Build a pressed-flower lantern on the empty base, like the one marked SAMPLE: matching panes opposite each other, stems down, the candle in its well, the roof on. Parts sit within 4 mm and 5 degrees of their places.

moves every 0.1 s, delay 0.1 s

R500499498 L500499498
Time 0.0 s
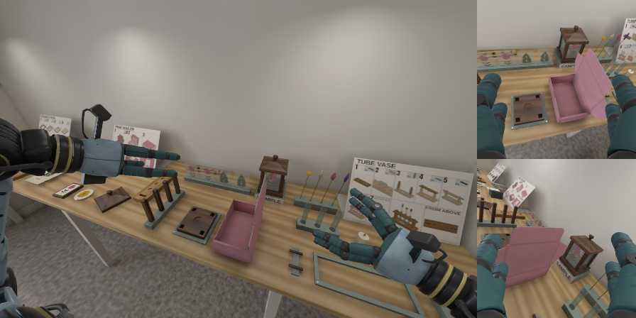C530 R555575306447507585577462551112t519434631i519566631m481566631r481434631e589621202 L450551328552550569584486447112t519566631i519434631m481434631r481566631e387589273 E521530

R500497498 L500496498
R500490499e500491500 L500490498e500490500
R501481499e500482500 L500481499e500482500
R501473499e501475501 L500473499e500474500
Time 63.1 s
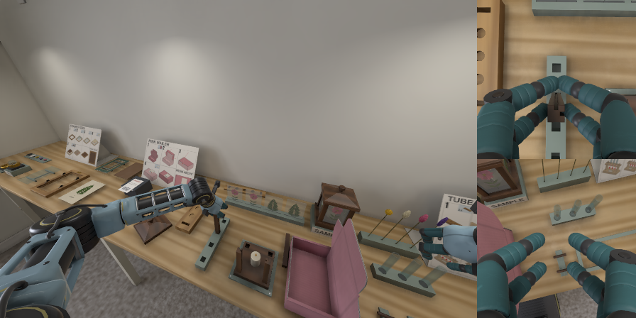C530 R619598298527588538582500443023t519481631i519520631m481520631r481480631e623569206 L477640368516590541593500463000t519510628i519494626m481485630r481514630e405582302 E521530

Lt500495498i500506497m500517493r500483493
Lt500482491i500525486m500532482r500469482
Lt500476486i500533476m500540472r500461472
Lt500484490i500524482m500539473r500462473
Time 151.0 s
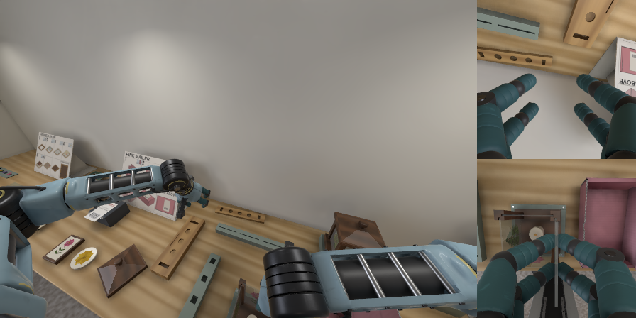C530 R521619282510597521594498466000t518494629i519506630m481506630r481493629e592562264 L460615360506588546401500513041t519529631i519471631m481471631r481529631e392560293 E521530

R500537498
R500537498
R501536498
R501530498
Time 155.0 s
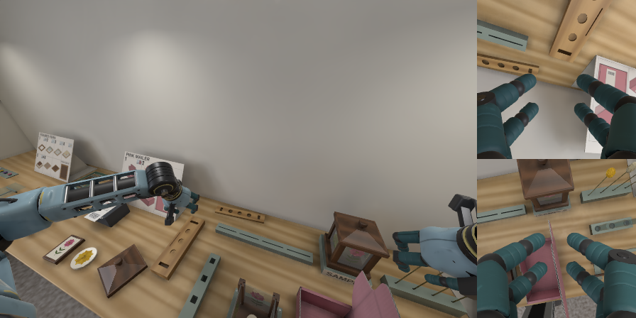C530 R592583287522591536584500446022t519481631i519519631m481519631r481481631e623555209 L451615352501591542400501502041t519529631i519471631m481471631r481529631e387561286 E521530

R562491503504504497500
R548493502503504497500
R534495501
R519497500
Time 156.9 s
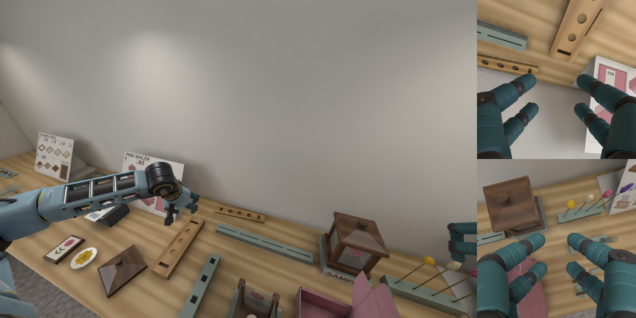C530 R612580288527588538581500442022t519481631i519519631m481519631r481481631e623557200 L450615352501591542400501501041t519529631i519471631m481471631r481529631e386561286 E521530

B493509500
B486519501
B478529501
B471537501
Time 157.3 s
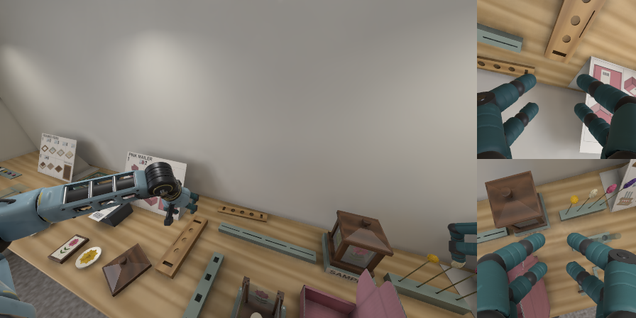C530 R611581288527589538581501442022t519481631i519519631m481519631r481481631e621557199 L449615352501591542400500501041t519529631i519471631m481471631r481529631e384561284 E521530

B467543501
B464547502
B461550502
B461550501
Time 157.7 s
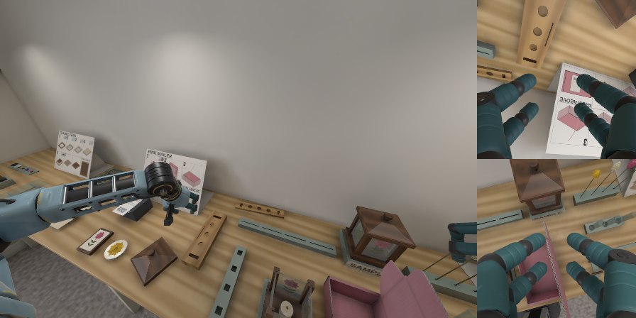C530 R612580288527588538581500442022t519481631i519519631m481519631r481481631e623557199 L450615352501591542400501502041t519529631i519471631m481471631r481529631e386561285 E521530

B463548501
B466544501
B470539501
B476531501
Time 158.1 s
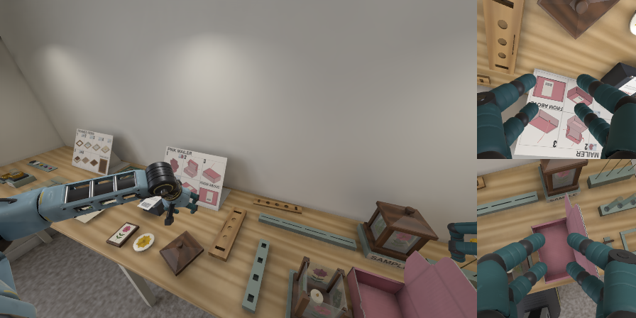C530 R613580288527588538581500442022t519481631i519519631m481519631r481481631e625557200 L451615353501591543400501502041t519529631i519471631m481471631r481529631e388561286 E521530

B483522501
B491512501
hold
hold
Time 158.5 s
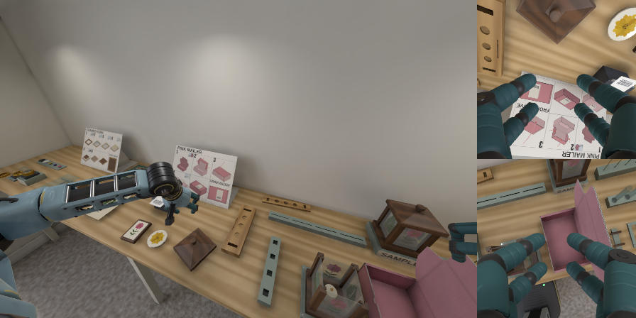C530 R613580288527588538581500442022t519481631i519519631m481519631r481481631e625557200 L451615353502590543400501502041t519529631i519471631m481471631r481529631e389561287 E521530

hold
hold
L496499497500500500500
L497499498
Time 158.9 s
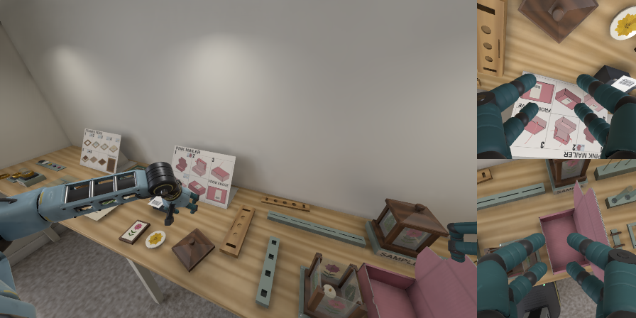C530 R612580288527588538582500442022t519481631i519519631m481519631r481481631e623557199 L450615352501591542400500502041t519529631i519471631m481471631r481529631e386561285 E521530

hold
hold
hold
R500500499
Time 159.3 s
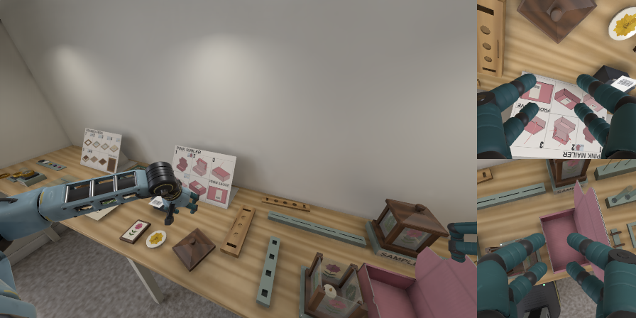C530 R612580288527588538581500442022t519481631i519519631m481519631r481481631e623557200 L450615353501591542400500502041t519529631i519471631m481471631r481529631e386561286 E521530

hold
hold
E494507
E475530
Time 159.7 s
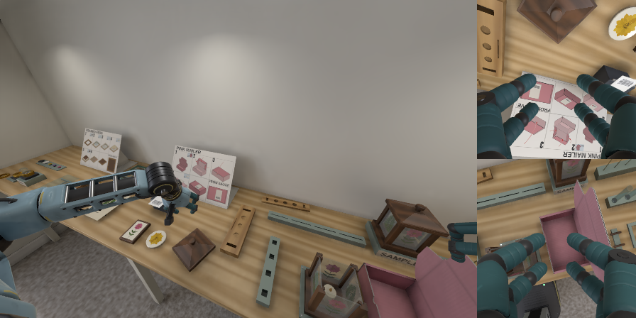C530 R612580289527588538582500442022t519481631i519519631m481519631r481481631e623557200 L450615352501591542400500501041t519529631i519471631m481471631r481529631e386561285 E520531

E449560
E428585
E422591
E436575
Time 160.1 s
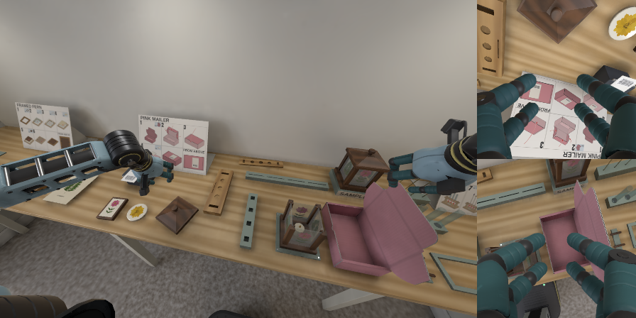C548 R592572318516588544594500465022t519481631i519519631m481519631r481481631e625549235 L419607338490591541403500476041t519529631i519471631m481471631r481529631e374554257 E506548

hold
hold
hold
hold
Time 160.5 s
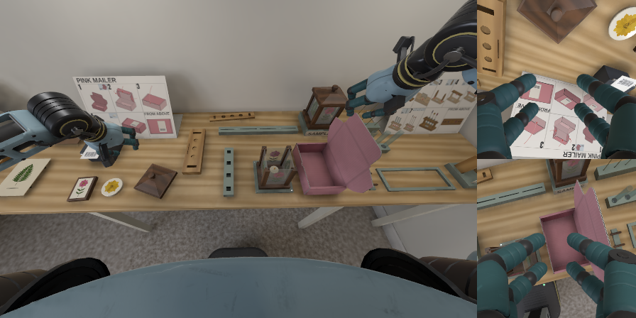C557 R579569331510588546598500478022t519481631i519519631m481519631r481481631e623546254 L405604328485591539407500463041t519529631i519471631m481471631r481529631e371550242 E498557

hold
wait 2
L500510499
L499523499
L499539500
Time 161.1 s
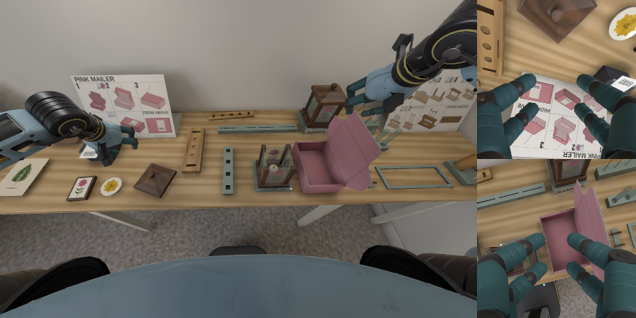C557 R579569331510588546598500478022t519481631i519519631m481519631r481481631e623546254 L404605328485591539407500463041t519529631i519471631m481471631r481529631e371550242 E498557

L499548500500501500500
L499554499
L499555499
L500554498
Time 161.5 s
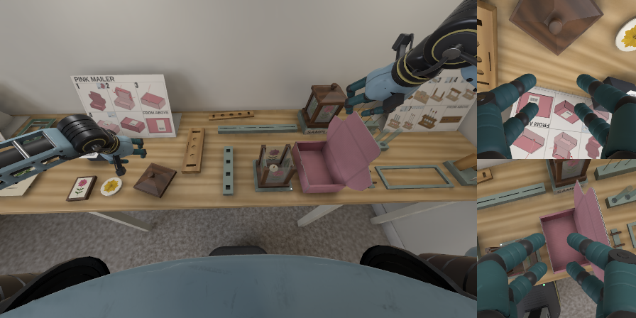C557 R579569331510588546598500478022t519481631i519519631m481519631r481481631e623546254 L404624329485591539407500463041t519529631i519471631m481471631r481529631e372553246 E498557

L501552498
L501543498
L501532498
L501518499e503502510
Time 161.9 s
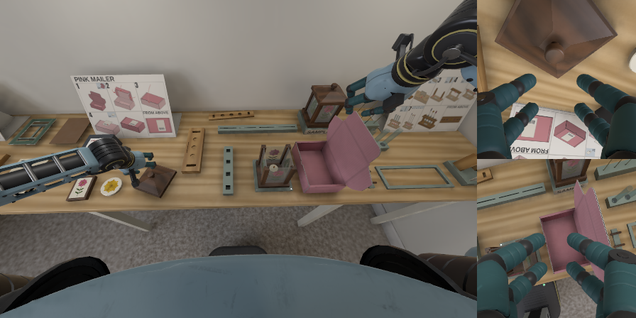C557 R579569331510588546598500478022t519481631i519519631m481519631r481481631e623546254 L404642329485591539407500463041t519529631i519471631m481471631r481529631e374557251 E498557

hold
L500501499
hold
hold
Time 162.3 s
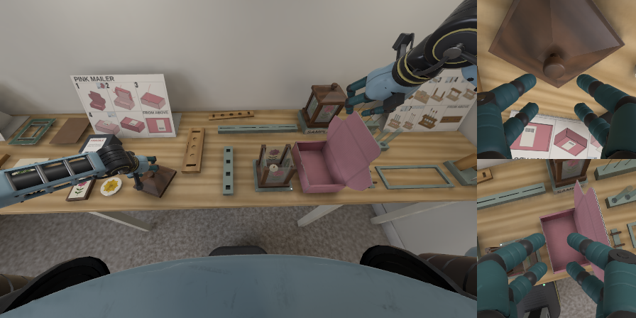C557 R579569331510588546598500478022t519481631i519519631m481519631r481481631e623546254 L404645329485591539407500464041t519529631i519471631m481471631r481529631e374556252 E498557

L501507500
L501514500
L502519500
L502518500t500494500i500506500m500506500r500494500
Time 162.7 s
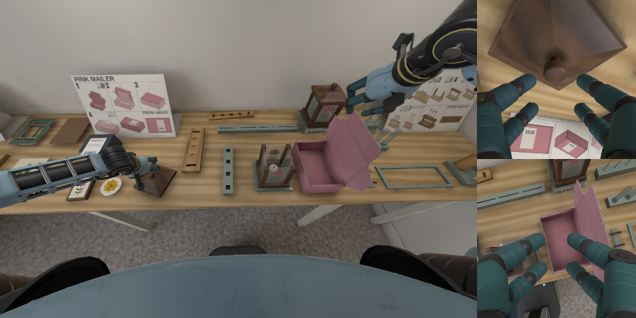C557 R579569331510588546598500478022t519481631i519519631m481519631r481481631e623546254 L404648329485591539407500463041t519529631i519471631m481471631r481529631e375558254 E498557

L501512500t500488500i500512500m500512500r500488500
Lt500488500i500512500m500512500r500488500
L500500499t500496499i500506499m500506499r500494499
Lt500484494i500524491m500522491r500478491
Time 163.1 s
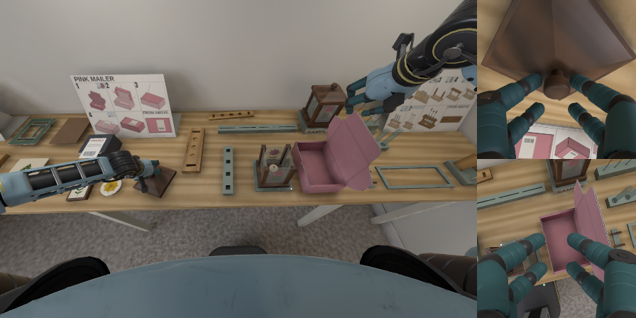C557 R579569331510588546598500478022t519481631i519519631m481519631r481481631e623546254 L405652329485591539407500464024t518519632i519479632m481482631r481518631e376559256 E498557

Lt500474488i500537480m500535480r500465480
L500498499t500475488i500535480m500531481r500469481
L500490499t500477489i500533481m500521487r500479487
L500478499t500479490i500531483m500519489r500481489
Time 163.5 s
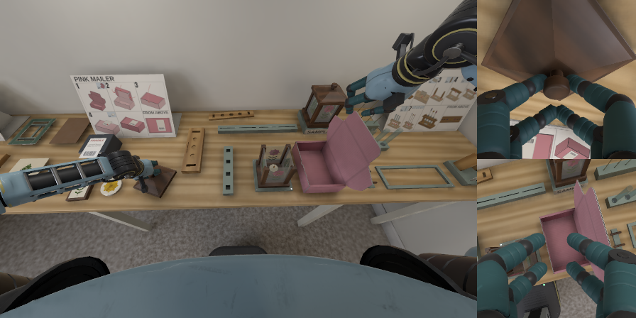C557 R579569331510588546598500478022t519481631i519519631m481519631r481481631e623546254 L405652329485591539407500464016t518516630i519484630m481495626r481505626e376559255 E498557

L500462499t500484494i500524489m500512494r500488494
L500450499t500490497i500516494m500504499r500496499
L500444499t500489496i500517493m500506497r500495497
L501441499t500488496i500519493m500507497r500493497
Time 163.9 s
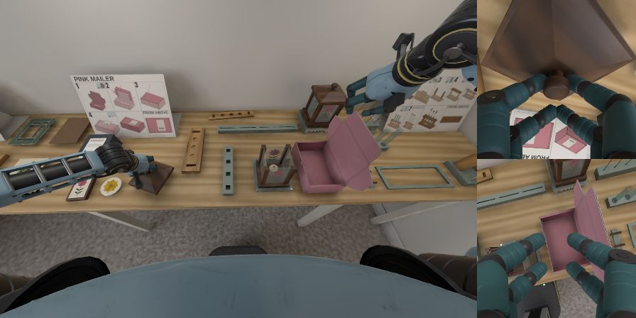C557 R579569331510588546598500478022t519481631i519519631m481519631r481481631e623546254 L405640329485591539407500464016t518516630i519483630m481494627r481506627e374556251 E498557

L500441499t500487495i500519492m500508496r500492496
L502441500i500520492m500509496r500491496
L508443500500501500500i500519492m500508496r500492496
L519448500500503500500t500488496i500518493m500507497r500493497
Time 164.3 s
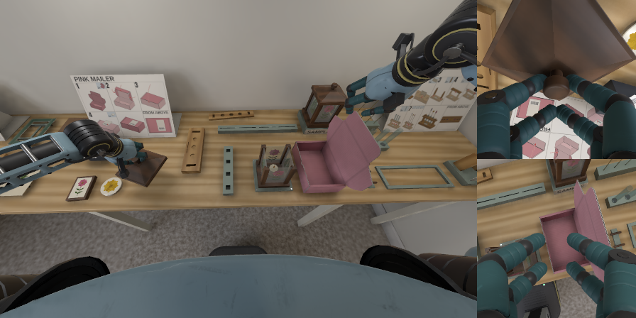C557 R579569331510588546598500478022t519481631i519519631m481519631r481481631e623546254 L405619329485591540407500464017t518516630i519483631m481494627r481506627e372552244 E498557

L537461501500509500500m500506497r500494497e503491516
Re499497500 L555476502500515500500t500489496i500517493e507490529
L566487502500518500500i500517494m500505498r500495498e511490537
L570493502500518500500t500490496i500516494m500504498
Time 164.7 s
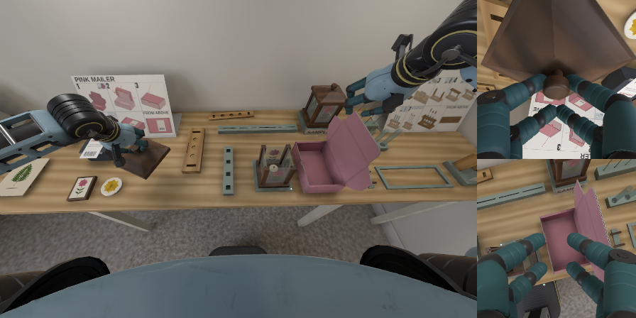C557 R579569331510588546598500478022t519481631i519519631m481519631r481481631e623546254 L420605330490591541403500476017t518516631i519483631m481494627r481506627e374549253 E498557

L571495502500519500500r500496498
L571495502500519500500t500490497i500515494
L571495501500519499500m500504498
L571495501500518499500e532494546
